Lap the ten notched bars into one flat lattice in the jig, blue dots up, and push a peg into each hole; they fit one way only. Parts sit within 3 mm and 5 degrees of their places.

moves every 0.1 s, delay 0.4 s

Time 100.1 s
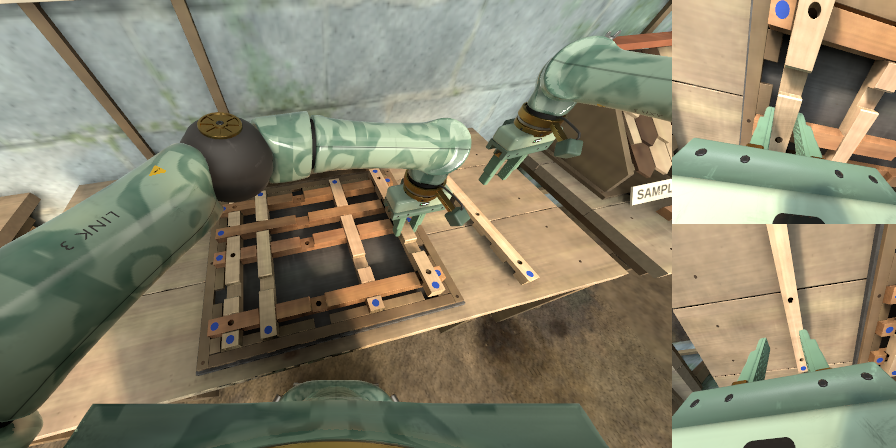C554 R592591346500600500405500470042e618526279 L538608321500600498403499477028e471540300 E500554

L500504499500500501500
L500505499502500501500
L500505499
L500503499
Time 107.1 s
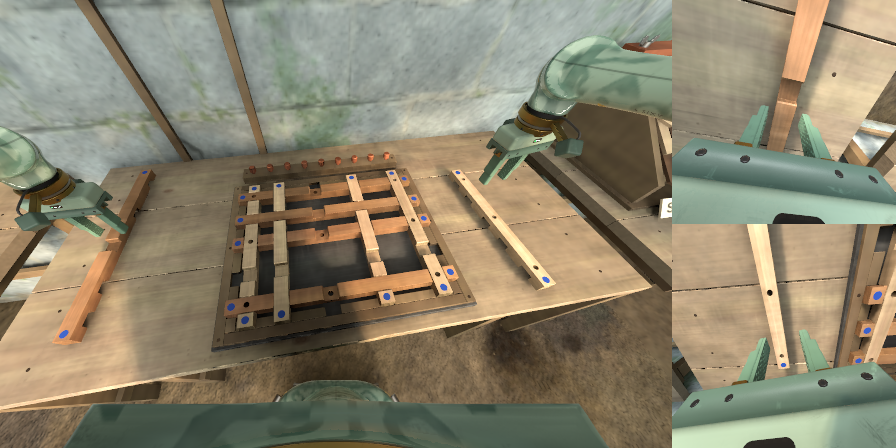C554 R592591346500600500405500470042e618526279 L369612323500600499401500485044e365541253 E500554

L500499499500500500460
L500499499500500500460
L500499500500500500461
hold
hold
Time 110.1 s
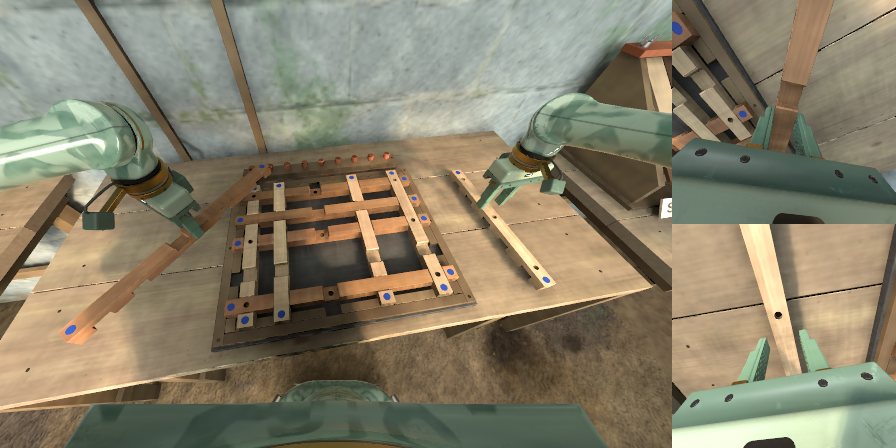C554 R598608341500600500402500478042e621533275 L433597314499600500419499559028e376537274 E500554

L560500491500523499500
L560501491500523499500
L560503491500521499500
L559505492500518499500
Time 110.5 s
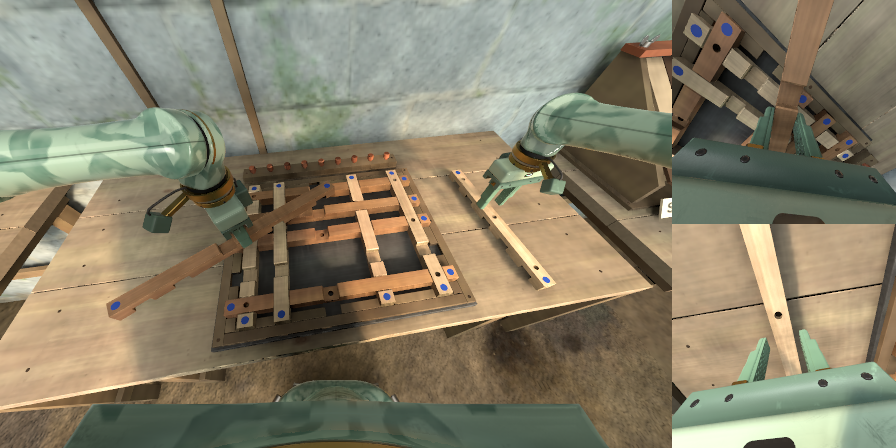C554 R598608341500600500402500478042e621533275 L459597310499600500445500584028e393538291 E500554

L552508493500512499500
L542510494500506499500
L529508496e527511504
L517506497
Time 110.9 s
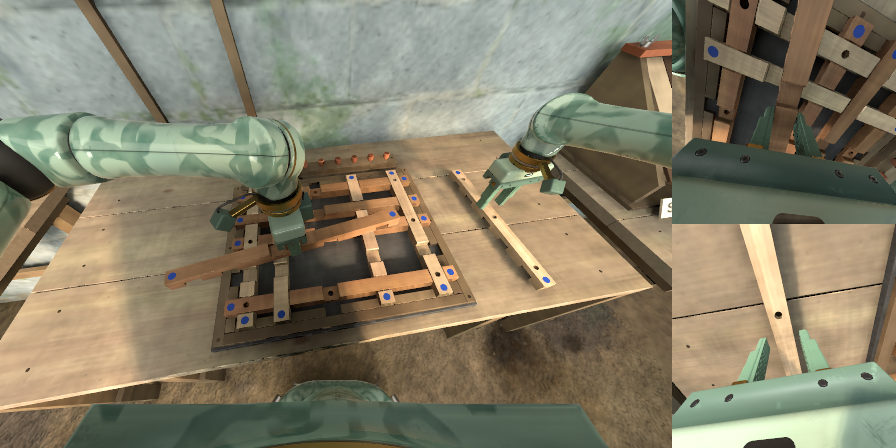C554 R598608341500600500402500478042e621533275 L485599306500600500476500597028e416540303 E500554

L508503499
hold
L500499500
hold
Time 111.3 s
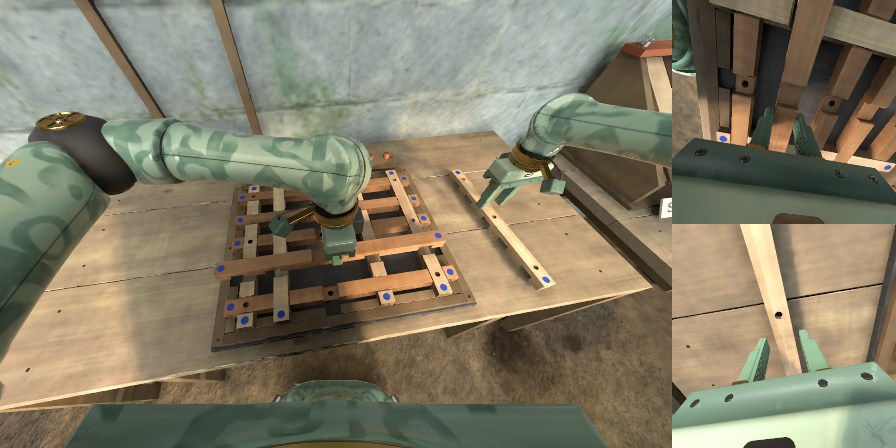C554 R598608341500600500402500478042e621533275 L501603303500600500484500599028e430544306 E500554

hold
R500501499 L499501499501501500500
R500503499 L499503499
R500504499500499499500 L499505499
R500505500 L500505499
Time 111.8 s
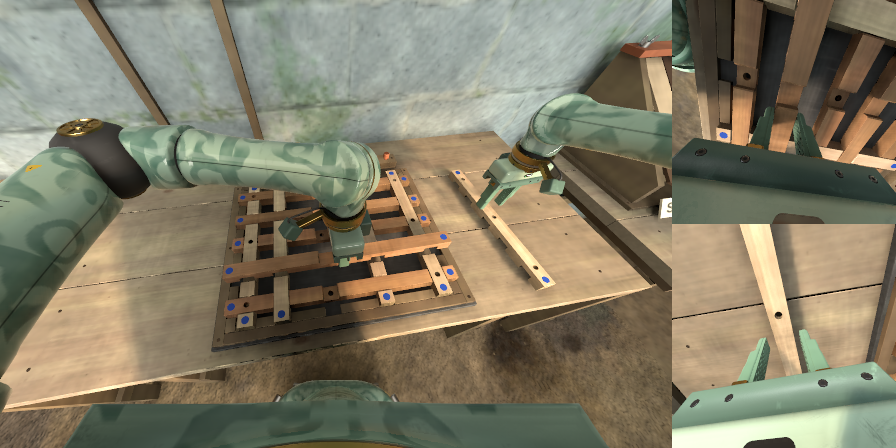C554 R598608341500600500402500478042e621533275 L503604303500600500484500599028e430544306 E500554

R500505500500500500500 L500505499
R500505500 L500504499
R499504499 L500504499
R499504499 L500504500
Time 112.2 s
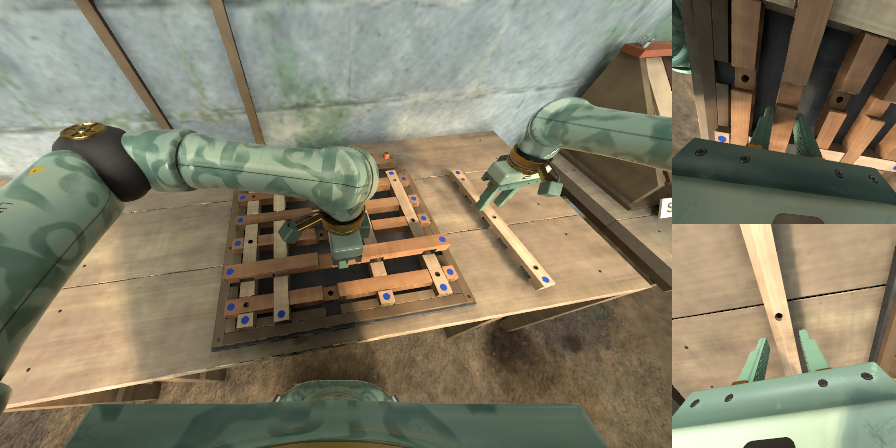C554 R598610341501600500403500477042e621534276 L502606303500600500485500599028e430546306 E500554

R500505499 L500504500
R500505500 L500504500
R500504500 L499503500
L499503500
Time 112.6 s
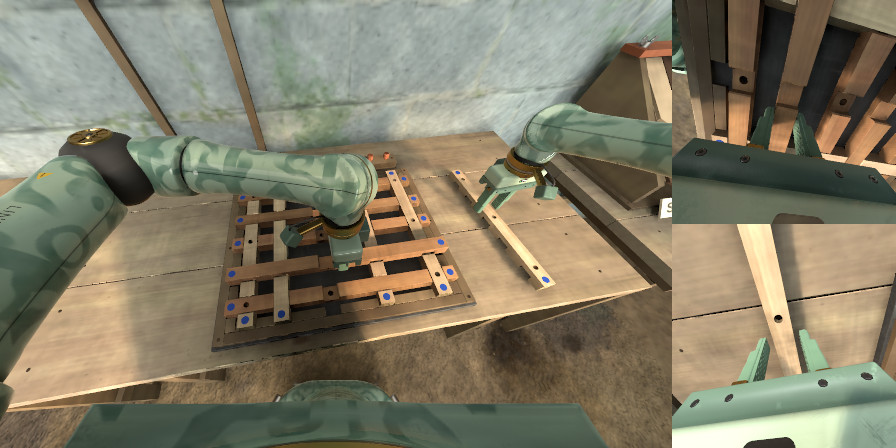C554 R598612341500600500403500478042e621535276 L503608303500600501485500599028e430548305 E500554

R500500499500500500460 L500504499500500501500
R500499499500500500460 L500504499499500502500
R500499499500500500471 L501504499
hold
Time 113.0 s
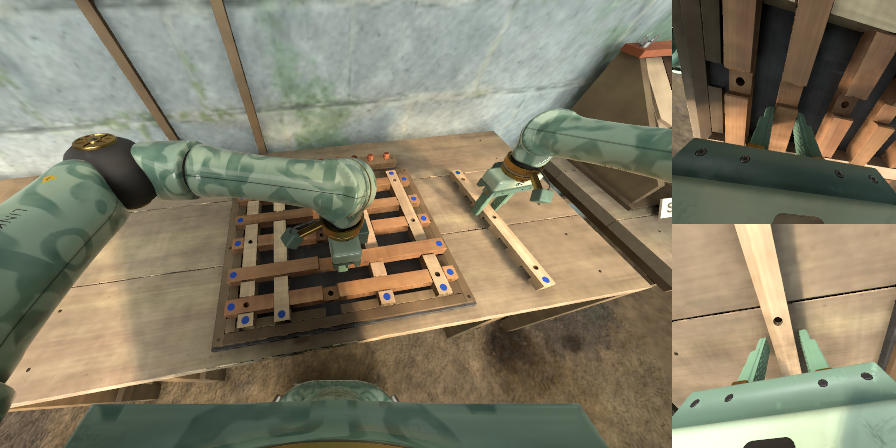C554 R598614341500600500403500477042e620536276 L502610303500600500485500599028e430549305 E500554

hold
hold
hold
R500493500 L500499499500500500512
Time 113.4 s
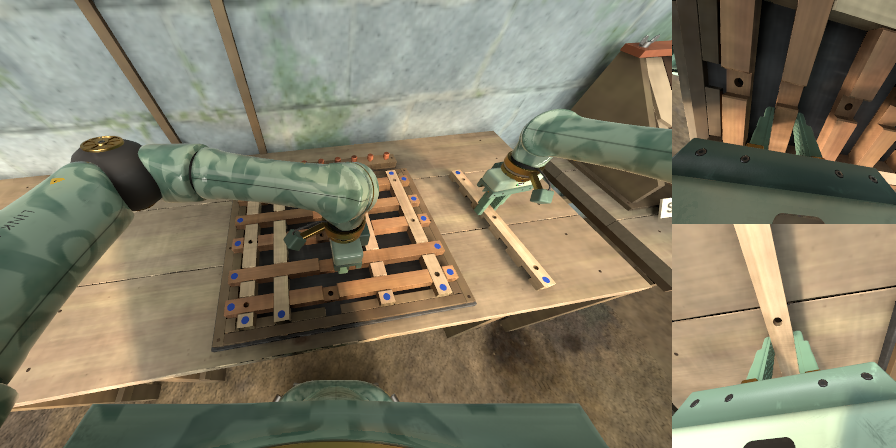C554 R598614341500600500403500477027e621536276 L503612303498600500485500599028e431550305 E500554

R500484500
R498472499
R495464498500499500500 L500498500
R488466496500495500500e500484499 L499493500
R480474493500490500500e498485501 L499486500
R471485491500481500500 L497477502
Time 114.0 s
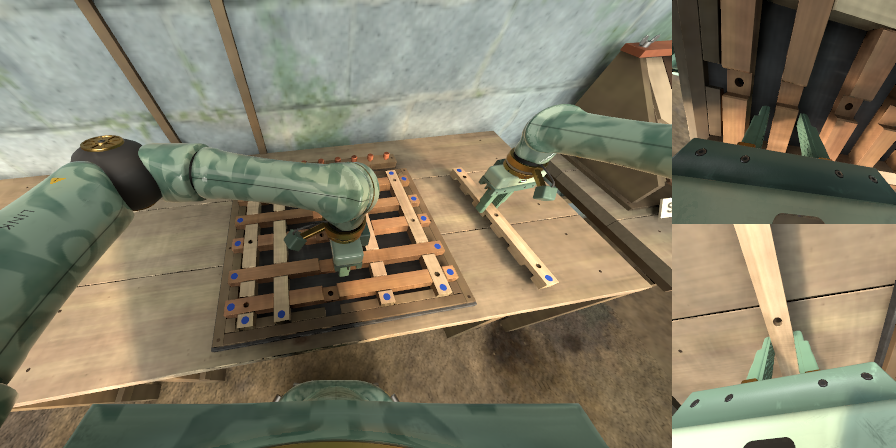C554 R598610341500600500403500477027e621534275 L503611303498600499485500599040e431549305 E500554

R464493490500472500500 L494471505
R461499489500466500500 L489474511500497499500
R461500489500463500500 L484480518501494499497
R461500488500462500500 L478488525501489498500
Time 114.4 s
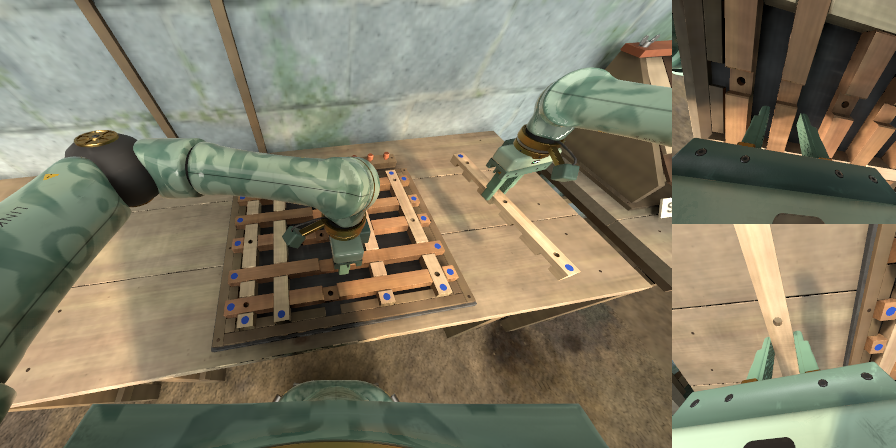C554 R591597339500600500406500466027e621528275 L502607303498600499485500599040e431545306 E500554

R461500488500463500500 L474495530501484497500
R461500489500463500500 L468499538501480496500e469506491
R462501489499463500500 L463500543502477496497e468508489
R461500489499462501500 L461500545503474496500
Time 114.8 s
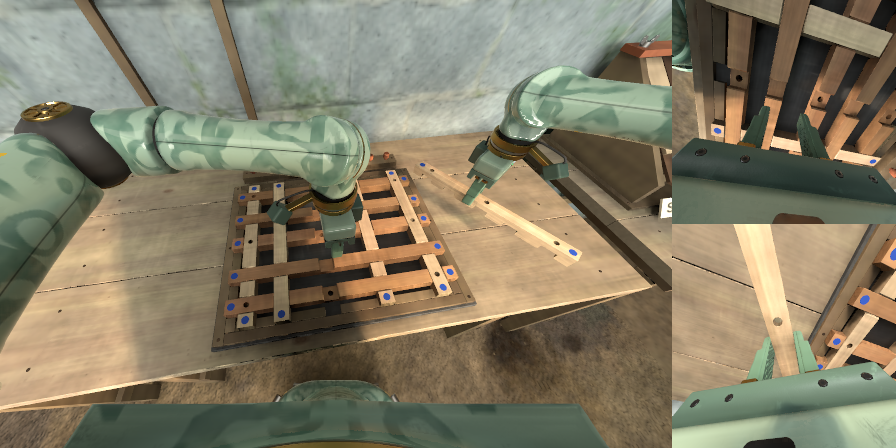C554 R574596335500600501436501423027e618529279 L497597310500600500478500598037e423539305 E500554

R461500488500462501500 L461500546504473496500
R461500488500463500500 L460500547505474496500
R462500489500463500500 L460500547505474496500
R462500489500463501500 L460500546505474497500
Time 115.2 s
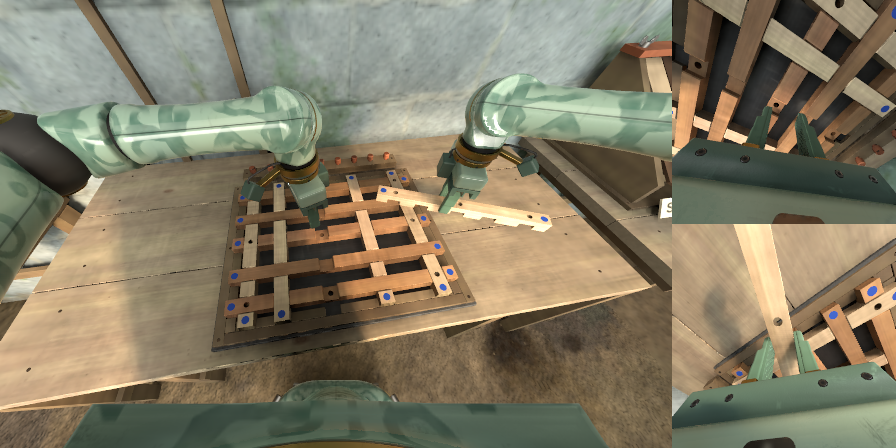C554 R557597331500600500489500401027e611531286 L482597327506600503448500586034e410541301 E500554

R462501489500462501500 L460500547505474498497
R462501489500462500500 L460501547505475498500
R462501489500463500500 L461503545505477498500
R462500489500464500500 L466507539504483499500
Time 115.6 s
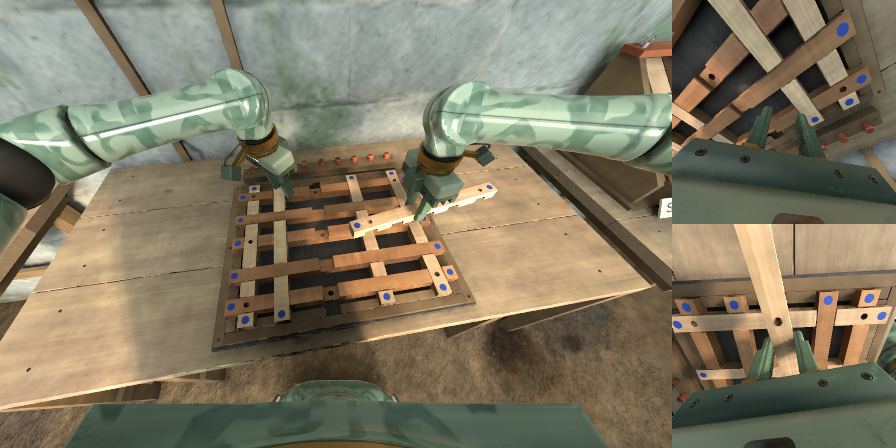C554 R539597326499600499546500411027e602534293 L465597348509599512419500558034e402542297 E500554

R462500488499463500500 L473510531503490500500
R460502489500463500500 L482511521
R459505488500465501500 L491509512
R460508488500473501500 L497504506
